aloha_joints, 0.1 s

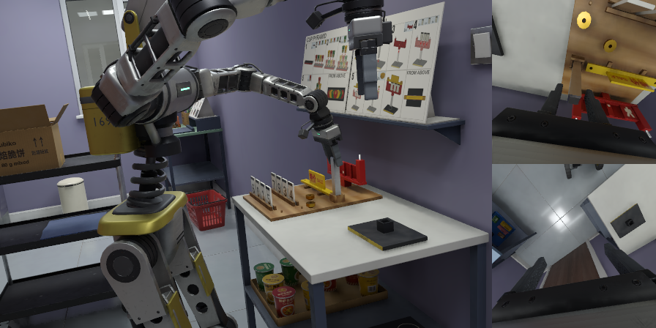R joints 122 34 -110 71 -65 98 -146, 516 -230 407, 0 0 -100, 0 100 0, 110. L joints 95 68 -112 101 74 -65 64, 467 385 147, 23 11 -97, -44 90 0, 42. Torso joints 463. Base. Camera 433 -1058 465, -17 96 -20, 98 15 -11
[1.650, 1.191, -1.963, 1.763, 1.291, -1.128, 1.117, 0.39, 2.131, 0.600, -1.912, 1.246, -1.137, 1.710, -2.544, 1.00, 0.463, 0.000, 0.000, 0.000]

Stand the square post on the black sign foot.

[1.650, 1.191, -1.962, 1.763, 1.291, -1.129, 1.117, 0.00, 2.131, 0.600, -1.912, 1.246, -1.137, 1.710, -2.544, 1.00, 0.463, 0.000, 0.000, 0.000]
